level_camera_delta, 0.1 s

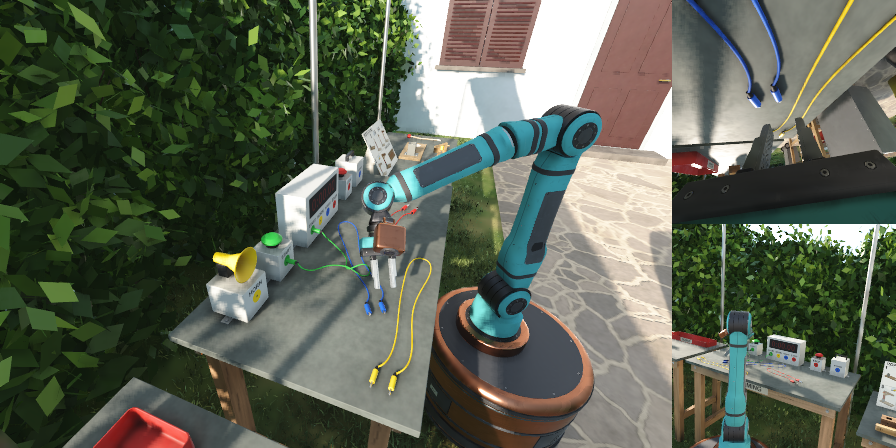R 135 541 608, 8 77 -64, 99 0 12, 32. Camera 618, 1 51 86, 100 -1 0

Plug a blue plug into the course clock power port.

R500504500498500500500
